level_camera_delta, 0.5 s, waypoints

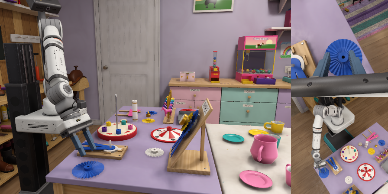R -207 342 694, 46 85 -27, -52 1 -86, 39. Camera 415, 0 22 98, 100 1 0

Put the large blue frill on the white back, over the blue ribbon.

R500505492499502500500
